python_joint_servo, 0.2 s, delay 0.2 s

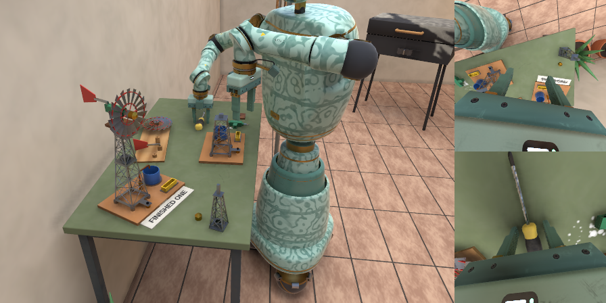R joints 32 69 -56 124 -152 93 148, 332 -325 13, 0 -1 -100, -84 55 0, 50. L joints 121 51 -99 114 142 -112 35, 440 224 301, 0 0 -100, 89 45 0, 67. Torso joints 298. Base. Camera 939 1034 729, -41 -75 -51, -88 48 0
right.servo_j([0.559, 1.211, -0.976, 2.167, -2.652, 1.621, 2.575])
right.gripper.move(0.050)
left.servo_j([2.104, 0.886, -1.735, 1.987, 2.479, -1.950, 0.617])
left.gripper.move(0.067)
torso.move(0.298)
base.move(0.000, 0.000, 0.000)

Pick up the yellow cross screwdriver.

right.servo_j([0.564, 1.213, -0.974, 2.170, -2.649, 1.627, 2.572])
right.gripper.move(0.000)
left.servo_j([2.102, 0.877, -1.732, 1.985, 2.480, -1.950, 0.610])
